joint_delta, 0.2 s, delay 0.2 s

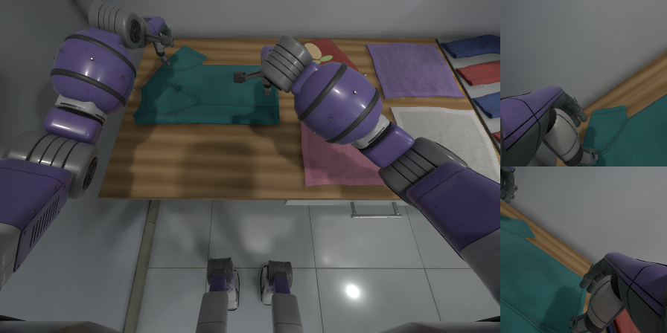R joints 69 21 -53 99 6 -77 55, 600 -45 846, 21 0 -98, 98 -1 21, 47, tips 15 15 124, 21 78 125, 4 78 125, -13 78 122. L joints 70 23 -24 69 22 -53 14, 717 247 846, 24 0 -97, -97 1 -24, 47, tips 15 -16 125, 21 -78 126, 4 -78 126, -12 -79 122. Torso joints 405. Base. Head 0 66. Camera 154 0 1262, 41 0 -91, 0 -100 0

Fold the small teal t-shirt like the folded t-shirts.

R501499500497501501500501t500500500i500499500m500500500r500500500 L501499500496500502499499t500500500i500501500m500500500r500500500 B545500501
